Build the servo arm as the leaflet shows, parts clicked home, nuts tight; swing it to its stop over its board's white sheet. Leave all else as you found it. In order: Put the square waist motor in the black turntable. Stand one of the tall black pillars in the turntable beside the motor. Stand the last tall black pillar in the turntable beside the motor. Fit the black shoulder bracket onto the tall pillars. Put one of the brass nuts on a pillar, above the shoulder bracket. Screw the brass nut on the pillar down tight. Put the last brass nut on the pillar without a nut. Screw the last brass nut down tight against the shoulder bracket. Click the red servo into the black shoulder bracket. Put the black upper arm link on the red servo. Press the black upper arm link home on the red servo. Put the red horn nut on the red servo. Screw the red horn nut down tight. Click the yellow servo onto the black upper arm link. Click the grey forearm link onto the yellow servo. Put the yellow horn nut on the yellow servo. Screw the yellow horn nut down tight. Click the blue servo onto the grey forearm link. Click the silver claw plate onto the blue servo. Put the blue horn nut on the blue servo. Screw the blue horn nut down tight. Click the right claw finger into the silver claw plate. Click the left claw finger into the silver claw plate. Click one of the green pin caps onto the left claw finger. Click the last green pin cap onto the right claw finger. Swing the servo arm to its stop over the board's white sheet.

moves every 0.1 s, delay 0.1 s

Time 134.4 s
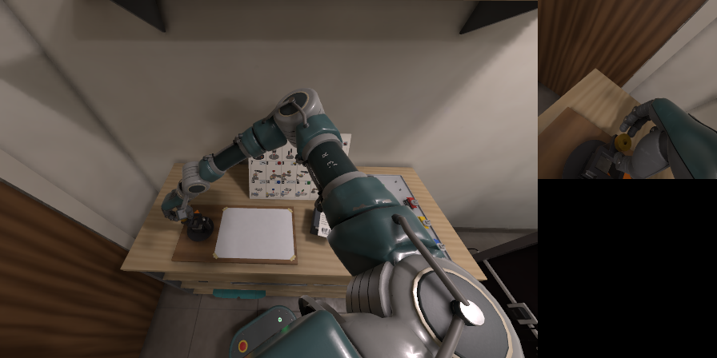C550 R422646329501600500400501496030t515525624i524569625m506569625r490540566l478539560e516557337 E471550

R500501499500473500500e509547498
R499500498500471500500e503548493
R499501498500464500500
R499502498500457500500
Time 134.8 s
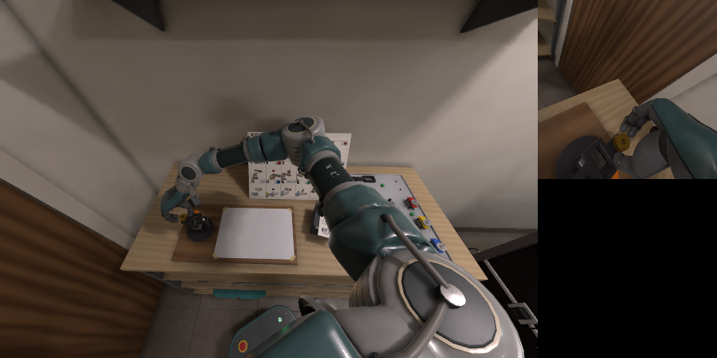C550 R422646329500600500409501459030t515525624i524569625m506569625r490540566l478539560e519574336 E471550

R498501499500453500500
R499501498500453500500
R500500498500468500500
hold
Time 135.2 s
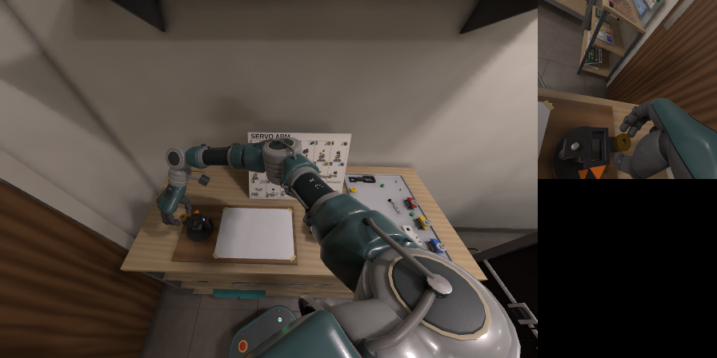C550 R422647329500600499455499411030t515525624i524569625m506569625r490540566l478539560e505582330 E471550

hold
hold
R499500499501500500500
hold
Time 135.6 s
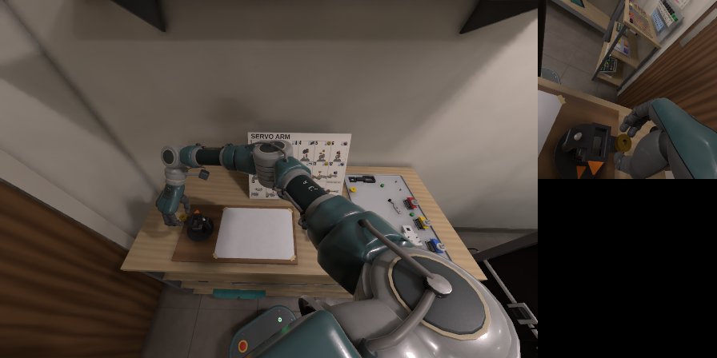C550 R422647329500600499464499407030t515525624i524569625m506569625r490540566l478539560e502582329 E471550

Rt500504500i500495500m500495500
Rt500510500i500490500
Ri500495500m500495500
Rt500499500i500494500m500495500
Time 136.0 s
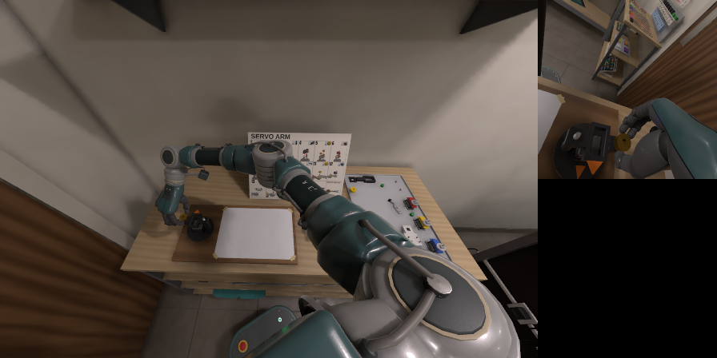C550 R422647329500600500464500407023t515528624i524565626m506566625r490540566l478539560e502582328 E471550

Ri499499500m500495500
Rt501506498i499494499m500498499
Rt501514497i498493498m500497498r500500497l501500497
Rt502519495i499491497m500496497
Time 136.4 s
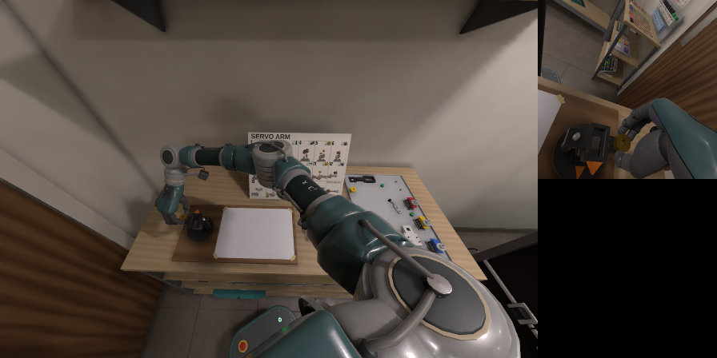C550 R422647329500600500464500407020t515528624i524563626m506563626r490540566l478539560e502582329 E471550

R500500499500509500500r500500497
R500500499501529500500t502516496m500495498r500500497l501500497e529497512
R500500498501543500500t502515496i498491497r500500497
R501500498500545500500
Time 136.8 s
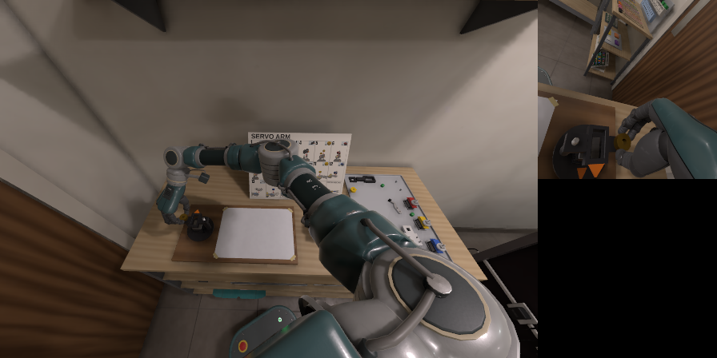C550 R422647329500600501447501415018t514530624i525563626m507563625r490540562l479539556e508581331 E471550

R500500498500542500500t504515496m499494498r500500497l500500498
R500500499500538501500e519481508
R500500498500534501500
R500500498500531501500r500501498l500501498e506485504
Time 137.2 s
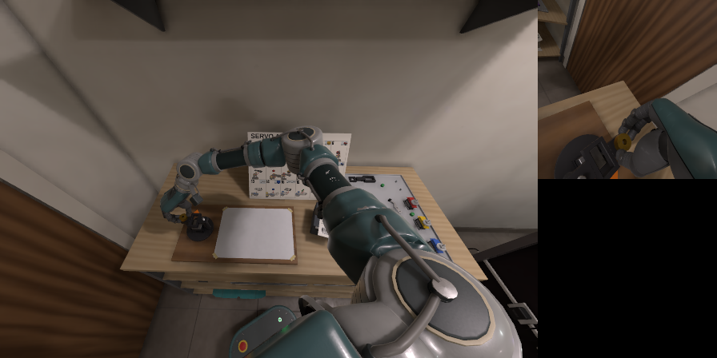C550 R422647330501600501407501463018t513530624i524563626m506563625r490540559l479539553e520575336 E471550

R500500498500529500500
R500500497500529500500
R500501497500530500500r499501499l500501499
R499500497500535500500
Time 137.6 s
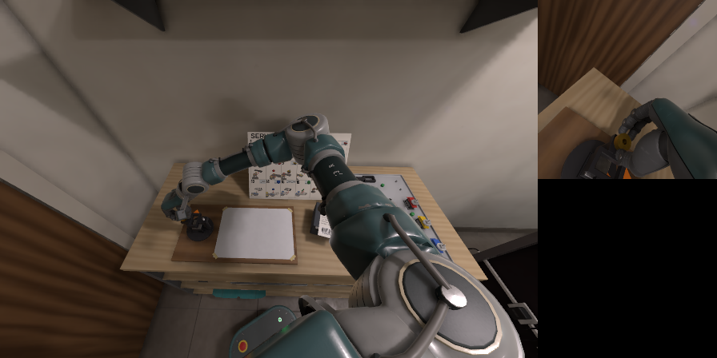C550 R422647330500600501400500507018t514530624i524563626m506563625r490541557l479540552e522570337 E471550

R499500497500542500500
R498500497500547500500r500502499l500501500
R498500498500551500500e471520489
R498500498500552500500
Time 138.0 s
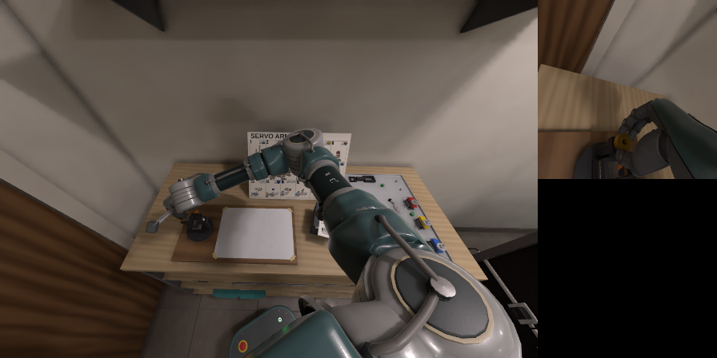C550 R422647330500600500428500570018t513530624i524563626m506563625r490542556l478541551e516582333 E471550

R497499498501552499500
R497499498500553499500e457517479
R498499499500553500500
R498499499500553499500t506516496
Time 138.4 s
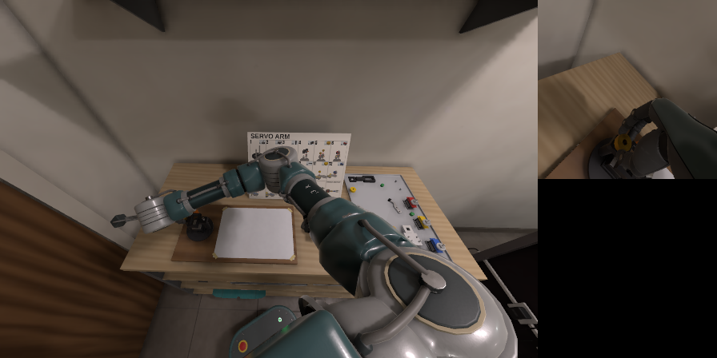C550 R421647330499600500489500599018t512530624i524563626m506563625r490543556l478542551e503588328 E471550

R498500498500553499500e458503474
R498500498500552499500e458486479
R499500499500551499500t507516496e461481481
R499499499500535499500
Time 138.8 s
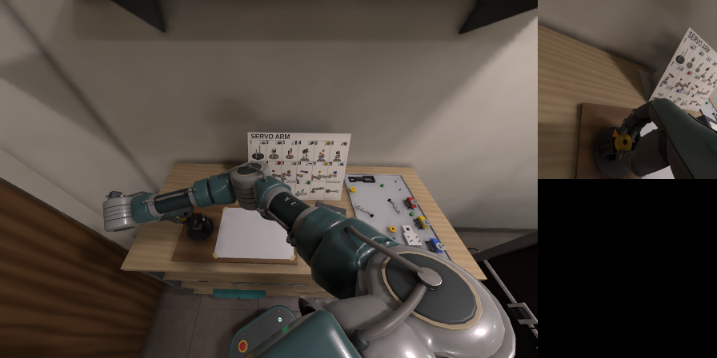C550 R422648329500600501562500578018t512530624i524563626m506563625r490543556l478542551e487589318 E471550

R499499498499514499500
R499499499499503500500
hold
Rt506512497i498491498m500494498
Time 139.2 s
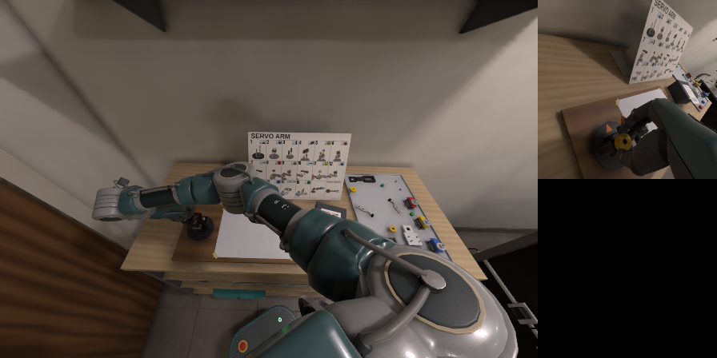C550 R422647329500600501583499556018t513531625i524564626m506564625r490543556l478542551e481587314 E471550

R499499499t503505499i499496499m500498499
R499498499500498500500t500499500i500501500m500501500
R499498499499491500500t500499500m500501500e503494505
R499497499499483499500t500498500i500501500m500501500
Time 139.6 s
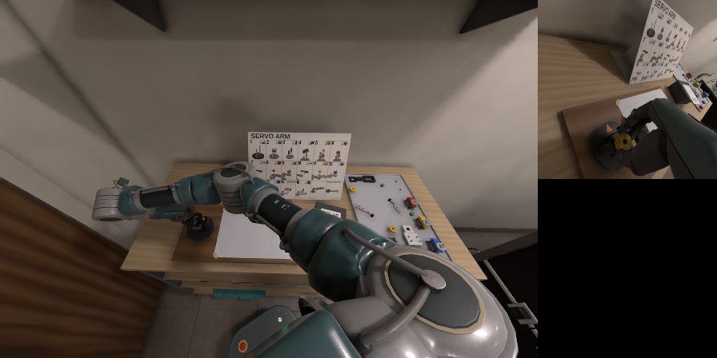C550 R422647329500600501583499556020t513530625i524565626m506565626r490543556l478542551e481586314 E471550

R500497498499470499500t500498500i500502500m500502500
R501498498500458500500t500495500i500505500m500503500
R502499498500452500500t501495500i500504499m501504499r500499502l500500503e529485525
R502500498500451499500t502497499r500498506l501498505
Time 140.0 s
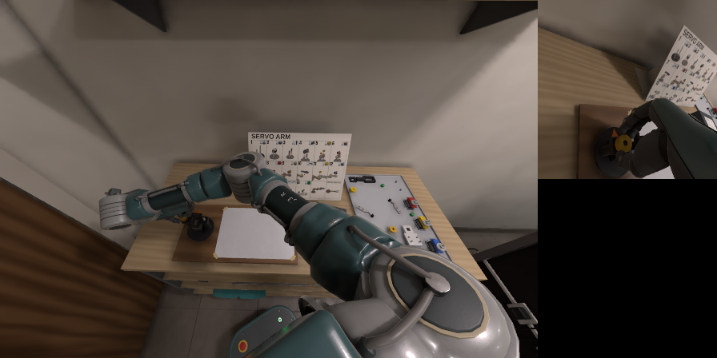C550 R422646329500600501543499590028t513526625i524569626m505569626r490543556l478542551e491581324 E471550

R501500499500451499500t502499500m501500500r500499504l501497505e532482522
R501500499499451500500r500497504l501498504
R501499499499452500500r500498504l500500503e538482519
R501499499499452500500i500499500l500500502
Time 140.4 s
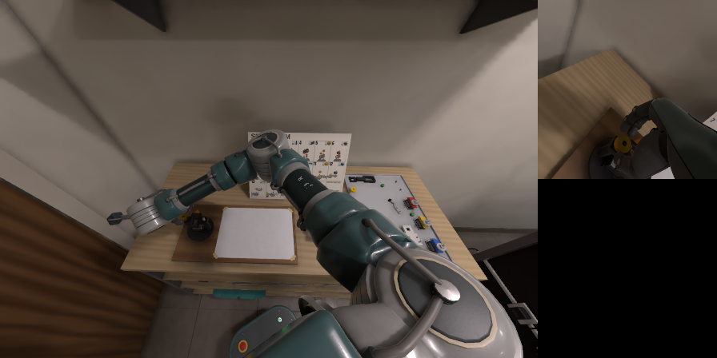C550 R422646329501600501470499595031t514524625i524570625m507570626r490540562l479539557e506573332 E471550

R500500499500451500500l500500502e533485512
R500500499499451500500r500501501
R501500499499453500500r500501501e521479507
R501500500499455500500r500501501e507471504
